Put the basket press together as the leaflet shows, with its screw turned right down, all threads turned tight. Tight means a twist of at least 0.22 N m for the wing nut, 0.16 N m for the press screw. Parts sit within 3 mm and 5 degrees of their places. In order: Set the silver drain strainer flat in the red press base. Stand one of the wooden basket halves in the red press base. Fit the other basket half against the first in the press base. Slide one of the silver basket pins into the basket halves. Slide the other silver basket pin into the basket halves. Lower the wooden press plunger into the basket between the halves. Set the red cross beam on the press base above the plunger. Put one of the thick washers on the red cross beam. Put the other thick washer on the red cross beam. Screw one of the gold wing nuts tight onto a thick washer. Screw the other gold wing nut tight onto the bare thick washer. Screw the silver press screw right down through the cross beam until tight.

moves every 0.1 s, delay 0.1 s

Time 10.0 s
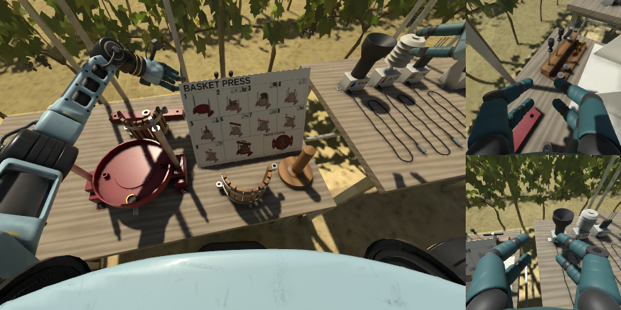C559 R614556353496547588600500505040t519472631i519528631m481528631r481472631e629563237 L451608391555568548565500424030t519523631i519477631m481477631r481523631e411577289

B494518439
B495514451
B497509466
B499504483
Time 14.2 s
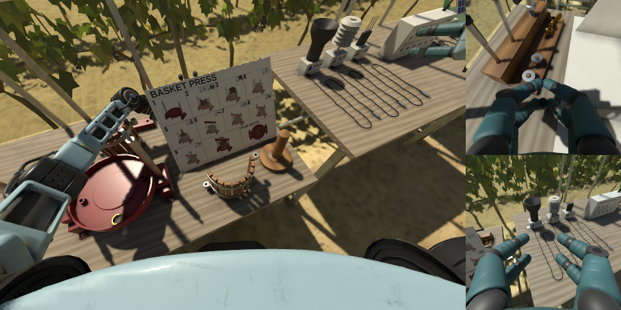C559 R614556353496548588600500505040t519472631i519528631m481528631r481472631e629563237 L449640380555571544562499422000t519506630i519493631m481487632r481513632e410589281

L499436507500504500500
L499426511500506500500
L499422512500507500500
L499421512500507500500
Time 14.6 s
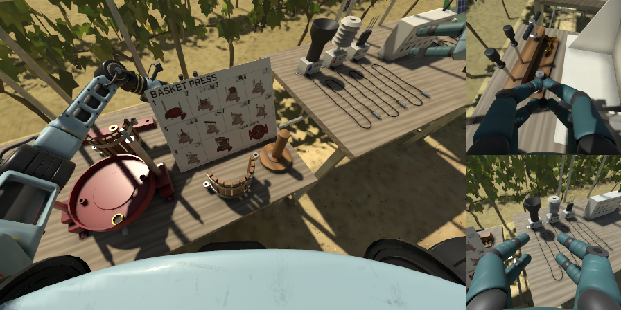C559 R614556353496547588600500505040t519472631i519528631m481528631r481472631e629563237 L449617383557571541558500419000t519507630i519493630m481487632r481513632e407582284

L500421512500506500500t500498500i500503499
L505421511500506500500
L512422509500506500500
L523426505500505500500t500498499
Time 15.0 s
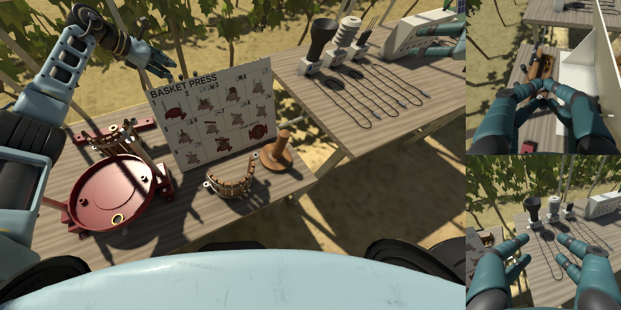C559 R614556353496547588600500505040t519472631i519528631m481528631r481472631e630563237 L450590388560571536552499414000t519506631i519493630m481487632r481513632e411568292

L534431500
L547441494
L558452489
L565467481501498500500
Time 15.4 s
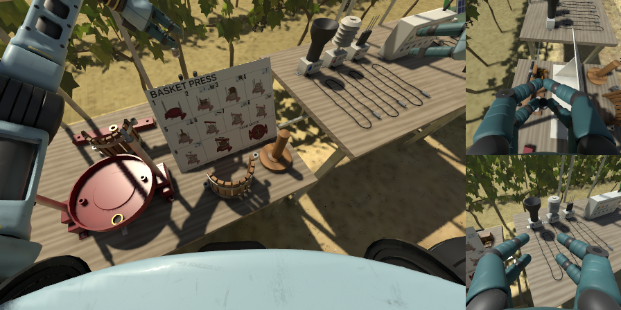C559 R614556353496547588600500505040t519472631i519528631m481528631r481472631e629563237 L463567388561571534549499413000t519506630i519493630m481487632r481513632e420554297

L568481474501497500500
L565499463e499522499
L558513455500498499500e493529496
L547527449
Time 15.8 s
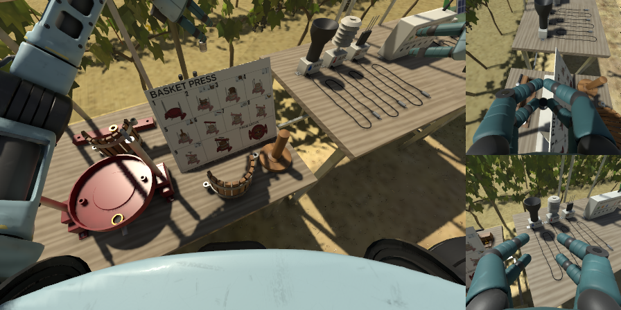C559 R614556353496547588600500505040t519472631i519528631m481528631r481472631e629563237 L486562379560572536551501414000t519506630i519493630m481487632r481513632e422555298

L536535447
L525535453
L516529463
L508519478
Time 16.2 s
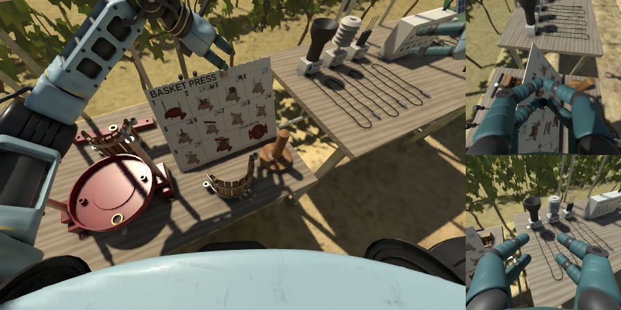C559 R614556353496548588600500505040t519472631i519528631m481528631r481472631e629563237 L499572363560571537552501415000t519506630i519493630m481487632r481513632e416565295

hold
hold
L499500498
hold
hold
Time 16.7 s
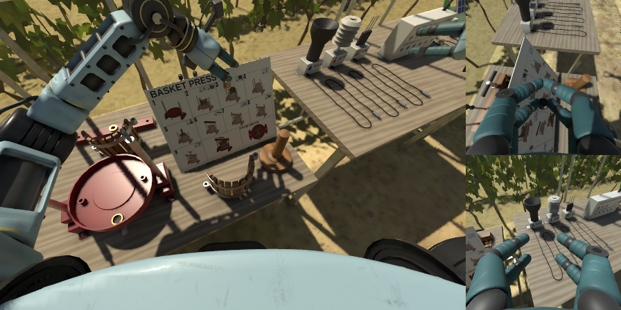C559 R614556353496548588600500505040t519472631i519528631m481528631r481472631e629563237 L500576359560571536552500415000t519506630i519493630m481487632r481513632e414569293

B499503500
B498506500
B499506500
B500503500
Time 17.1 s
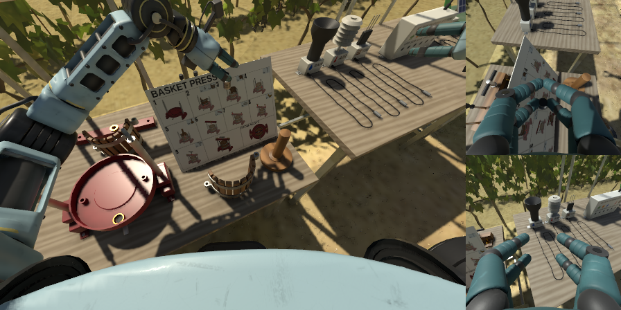C559 R614556353496548588600500505040t519472631i519528631m481528631r481472631e629563237 L500576359560571536552500415000t519506630i519493630m481487632r481513632e414569293

B500502500
B499502500
B499503500
B499503500
